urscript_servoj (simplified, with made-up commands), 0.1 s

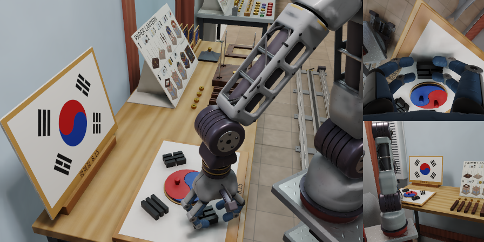R joints 8 9 132 0 39 2, 686 -52 41, -1 0 -100, 99 -17 -1, 34, tips 18 -25 131, 18 25 130, -18 25 130, -18 -25 131. Torso joints 248. Base. Camera 1004 362 666, -41 -72 -57, -87 49 0
servoj([0.1395, 0.1574, 2.3114, -0.0008, 0.6784, 0.0304])
rq_move(187)
set_thumb([0.018, -0.025, 0.131])
set_index([0.018, 0.025, 0.130])
set_middle([-0.018, 0.025, 0.130])
set_ring([-0.018, -0.025, 0.131])
set_torso([0.248])
set_base([0.000, 0.000, 0.0000])

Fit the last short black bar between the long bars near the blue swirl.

servoj([0.1405, 0.1917, 2.2688, -0.0008, 0.6866, 0.0293])
set_thumb([0.018, -0.025, 0.130])
set_ring([-0.018, -0.024, 0.130])
set_base([0.000, 0.000, -0.0001])
